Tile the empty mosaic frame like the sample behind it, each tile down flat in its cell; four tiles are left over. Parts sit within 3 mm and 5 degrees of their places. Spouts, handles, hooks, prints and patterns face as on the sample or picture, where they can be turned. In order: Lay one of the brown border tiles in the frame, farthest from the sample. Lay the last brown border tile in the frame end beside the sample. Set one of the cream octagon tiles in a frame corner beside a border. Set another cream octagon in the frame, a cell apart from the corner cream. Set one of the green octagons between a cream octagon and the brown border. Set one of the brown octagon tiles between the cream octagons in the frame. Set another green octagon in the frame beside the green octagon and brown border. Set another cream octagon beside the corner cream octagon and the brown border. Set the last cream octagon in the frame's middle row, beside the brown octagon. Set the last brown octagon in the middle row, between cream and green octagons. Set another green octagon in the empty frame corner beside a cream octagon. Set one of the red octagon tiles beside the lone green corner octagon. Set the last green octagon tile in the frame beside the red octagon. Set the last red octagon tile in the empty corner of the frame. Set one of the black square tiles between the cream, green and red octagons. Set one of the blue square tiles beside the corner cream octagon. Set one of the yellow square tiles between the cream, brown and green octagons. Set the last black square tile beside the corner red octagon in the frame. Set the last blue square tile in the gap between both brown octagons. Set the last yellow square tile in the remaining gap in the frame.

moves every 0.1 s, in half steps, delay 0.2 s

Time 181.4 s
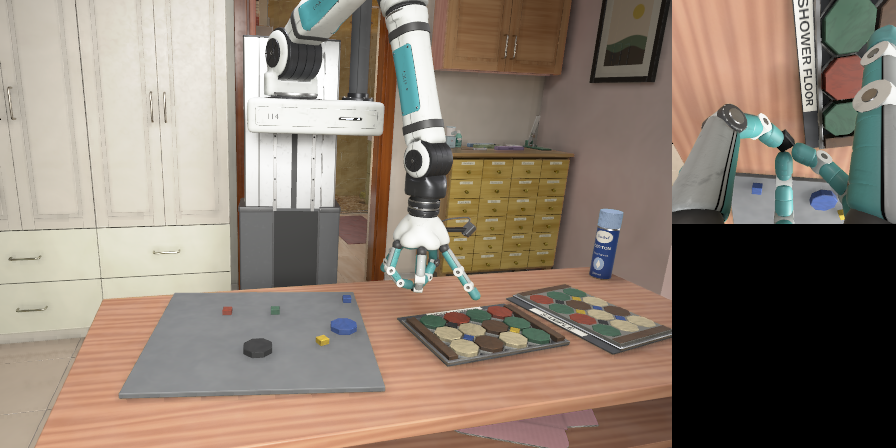C515 R547589476499600500435499424015t500485633i607466635m509513633r491512633l397467637e519433510

R598506463499478497500
R588510470498478499500
R574512476498480499500
R555512481499484497500
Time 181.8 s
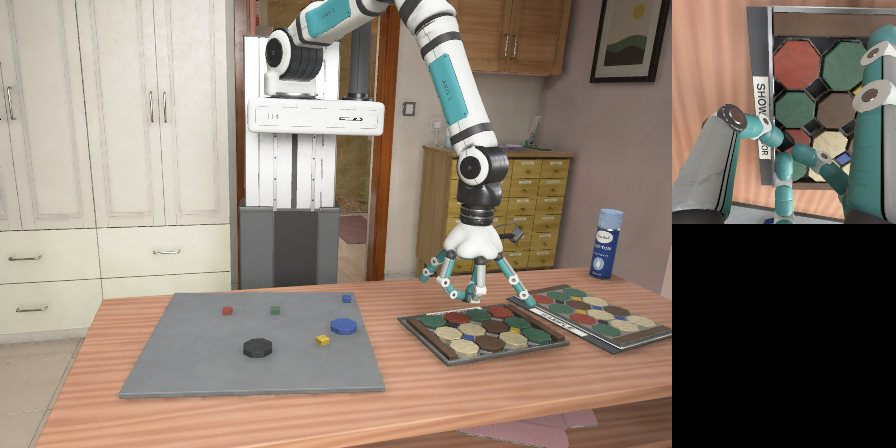C515 R569590467500600500448500415015t500485633i607466635m509513633r491512633l397467637e528443511

R535510489501486498500
R514504494
hold
hold
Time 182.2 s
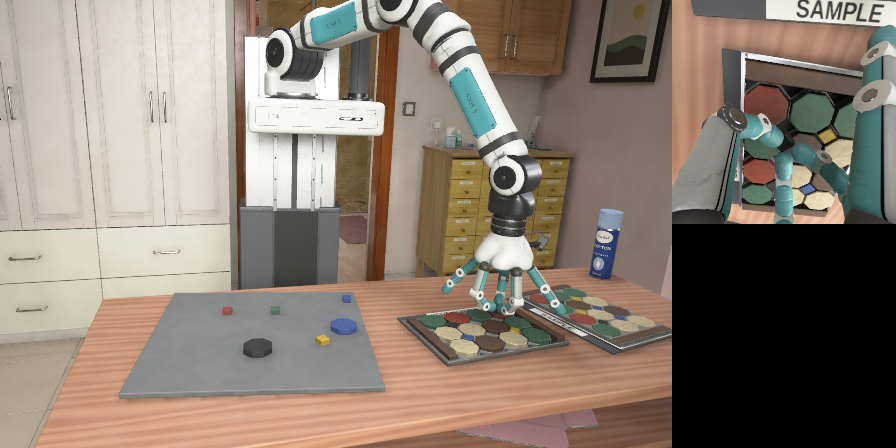C515 R580593464500600501459500409015t500485633i607466635m509513633r491512633l397467637e533453511

R496498503498500499500
Rr500498499l501500501
hold
R499498502
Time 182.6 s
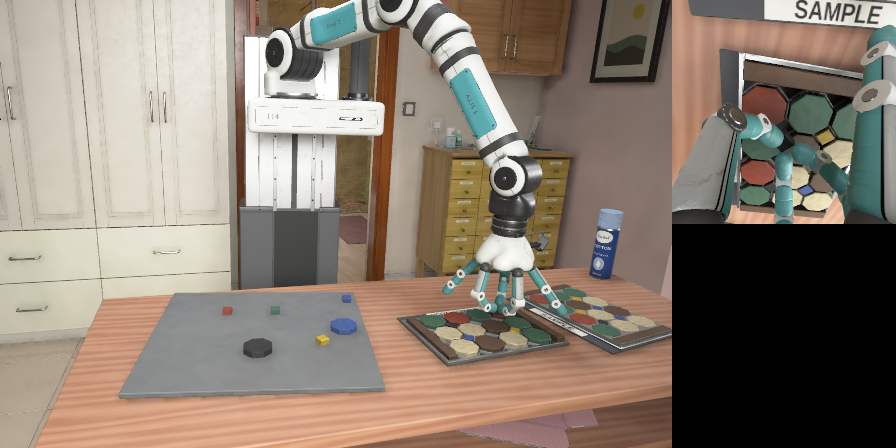C515 R580594464500600500459500409015t500485633i607466635m509513633r491512633l397467637e533453511

R499504502l499500499
R498512504500498500500
R496516503
R496514503r501499499l501500500
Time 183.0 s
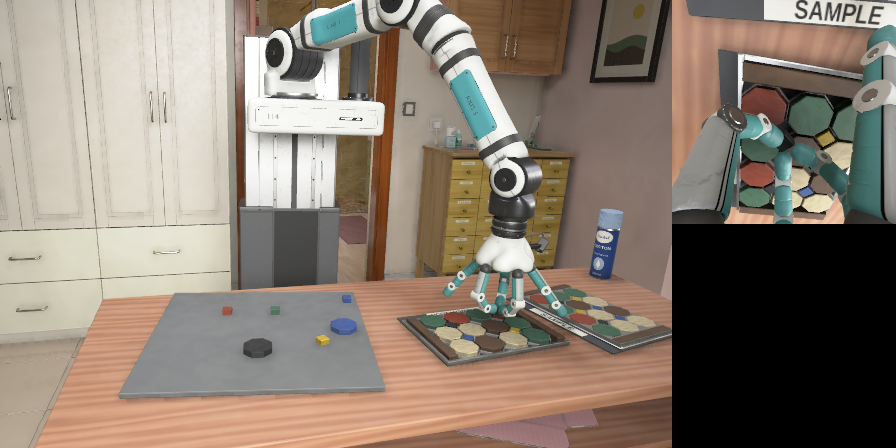C515 R580594464500600500459500409015t500485633i607466635m509513633r490512633l398467638e533454511

R497508501
R499502502m500498499r501499500
R499500502t500501500m500499500r500499500l499500500
Rt500499500m500501500r499500500
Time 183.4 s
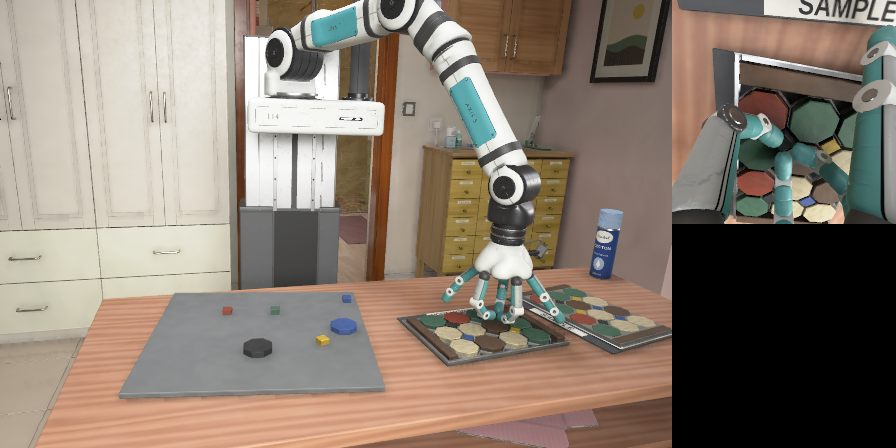C515 R580598464500600500459500409015t500485633i607466635m509513633r490512633l398467638e534456510

Rm500501500r499501500l499500500
Rt500498500m501501500
Rt500497500i503499498m502502500r499503500l496499497
Ri504498496m501502500l493498494
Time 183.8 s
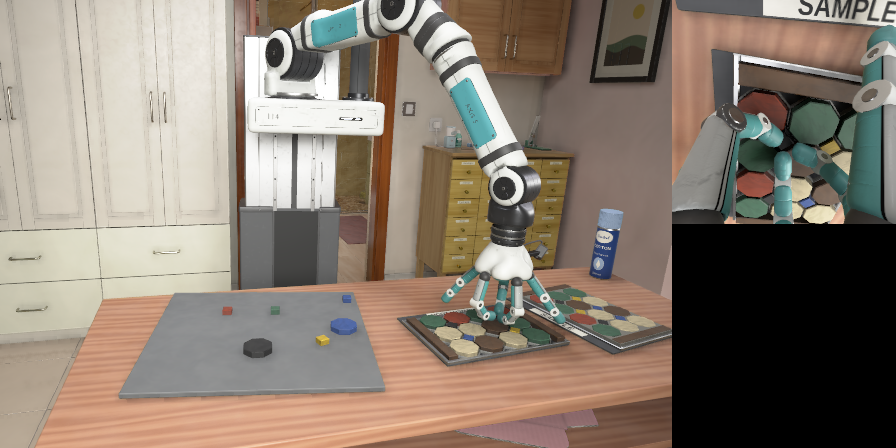C515 R580598464500600500459500409016t500484633i607466635m510513633r490512633l397466637e534457510

Ri504498496l493498494
R497496501l494498495
R497488501
R495476502t500499500i504499496m501501500r499502500l498499498
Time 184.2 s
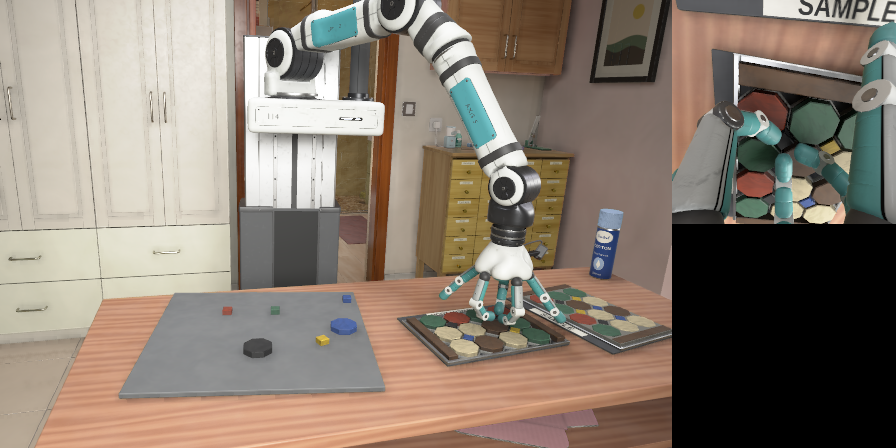C515 R580598464500600500459500409021t500481633i608465633m511515633r489515633l390464631e534456510

R483462507500496500500t500497500m502502500r498503500
R465454511500490500500m502502500
R435458516500486500500i502499498l499500499
R412468522500484500500
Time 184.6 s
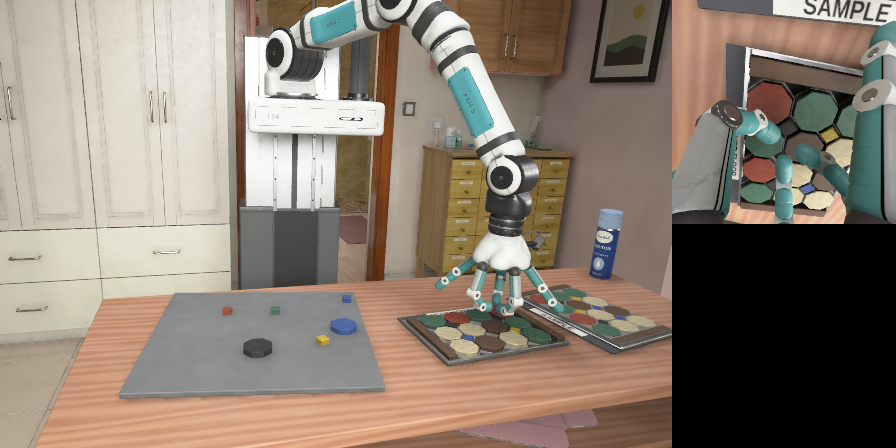C515 R578592464500600500462500408025t500480633i609465633m512516633r488517633l388463630e533452511

R401482525500482500500
R399492524500482500500i504499496
R400498527502484501500
R400498527502484501500
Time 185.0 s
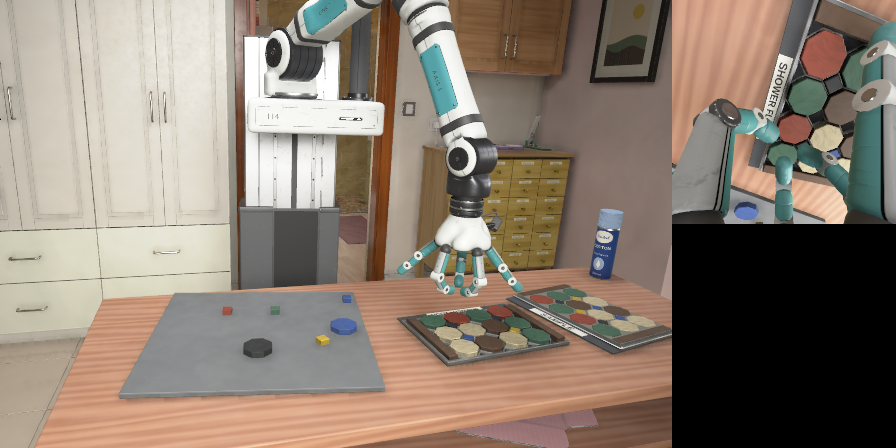C515 R559587469501600500474500403027t500479633i608465633m513517633r487518633l387464629e525438511

R398498526500482500500
R398500526499482502500
R398502526499484502500
R402504523500484500500
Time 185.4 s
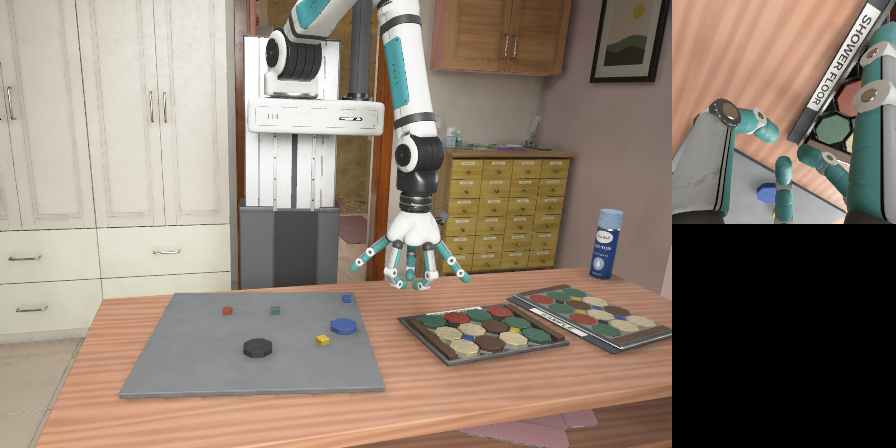C515 R537587474501600500487500401027t500479633i608465633m513517633r487518633l387464629e515431508

R412506522500482500500i506498494
R424506519500482500500
R444506516499486502500i504499496
R462506512499490502500i504499496
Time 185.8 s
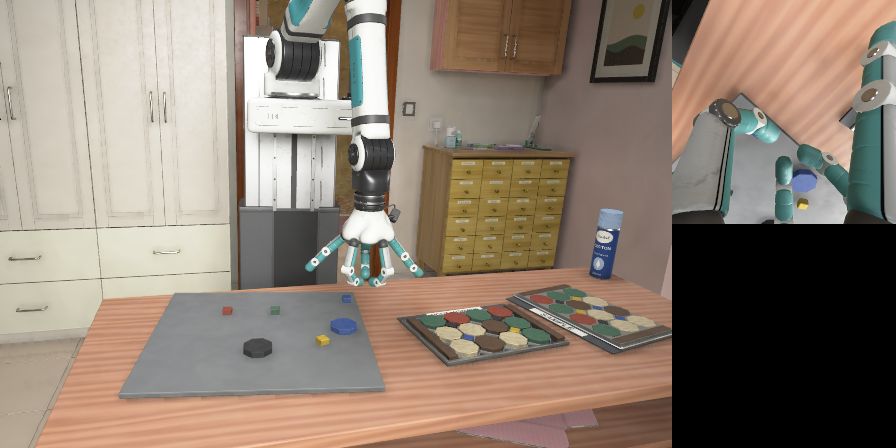C515 R517588479501600500500500400027t500479633i609464633m513517633r487518633l387464629e505427505

R480502508
Ri504499496
hold
hold
